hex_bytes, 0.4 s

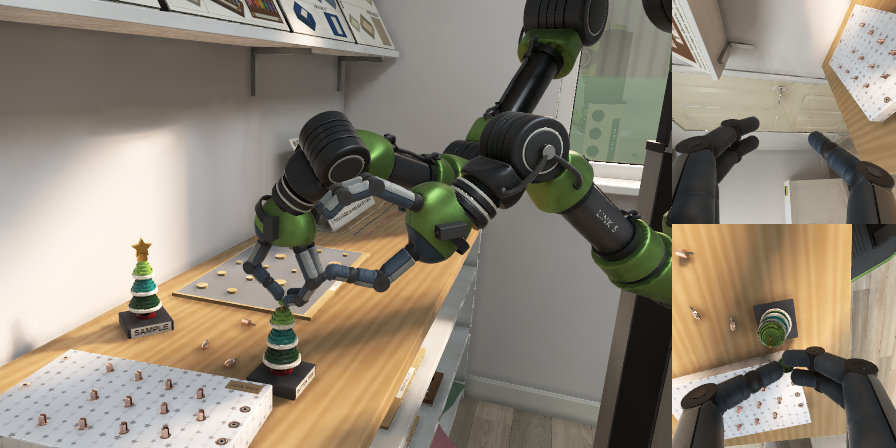R -63 320 744, 0 100 0, 91 0 -42, 2, tips 0 -9 129, 12 7 130, -12 13 132. L 6 173 569, -96 13 -26, 13 99 3, 53, tips 0 35 145, 12 -35 146, -12 -35 146. Base. Camera 1265, 1 26 96, 100 -4 0

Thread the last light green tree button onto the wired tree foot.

80F7F3809800800800FFF80080080080080080080080080080080080080080080093E800800800800800800800800800800800800
